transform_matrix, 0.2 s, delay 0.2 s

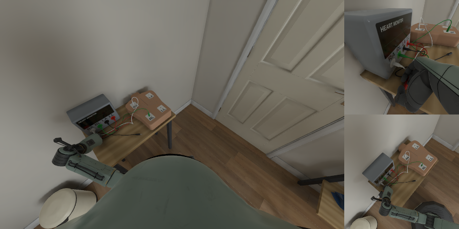R 435 530 11, 23 50 -84, 75 -64 -17, 4, tips 22 40 128, 24 74 130, 8 52 90, -14 49 79. Base. Camera 104 -2 749, 60 -2 -80, -3 -100 0
matrix: 0.619 0.752 0.227 0.435 0.590 -0.635 0.498 0.530 0.519 -0.174 -0.837 0.011; gripper: 0.004; thumb: 0.022 0.040 0.128; index: 0.024 0.074 0.130; middle: 0.008 0.052 0.090; ring: -0.014 0.049 0.079
base: 0.000 0.000 0.000

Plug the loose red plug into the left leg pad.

matrix: 0.496 0.860 0.120 0.426 0.709 -0.481 0.516 0.520 0.502 -0.171 -0.848 0.006; index: 0.023 0.073 0.130
